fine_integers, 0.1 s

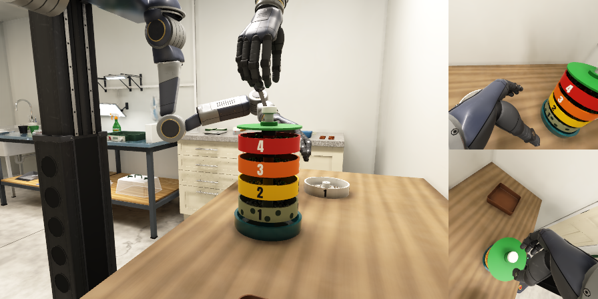R 473 4 321, 3 22 -97, -14 -97 -22, 46, tips 15 17 124, 21 77 125, 4 78 125, -12 78 122, -28 80 109. L 471 175 140, 0 -71 -70, -100 0 0, 96, tips 15 12 123, 21 -106 124, 4 -106 125, -13 -107 122, -28 -104 102. Base. Camera 605 -564 268, -38 91 -16, 92 38 -1
47271,441,32076,-29105,2036,-269,4593,1526,1658,12428,2103,7732,12513,402,7770,12547,-1244,7786,12175,-2762,7985,10925,47145,17511,14017,17577,-17600,7371,9600,1503,1199,12308,2111,-10566,12424,400,-10620,12530,-1255,-10691,12154,-2815,-10436,10222,0,0,0

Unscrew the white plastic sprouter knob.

47523,73,31962,-29081,2057,-258,4583,1538,1628,12431,2099,7737,12511,405,7772,12551,-1245,7741,12173,-2799,7998,10870,47352,17201,13988,17580,-17613,7353,9600,1501,1199,12308,2112,-10566,12424,401,-10619,12530,-1257,-10691,12154,-2816,-10436,10223,0,0,0
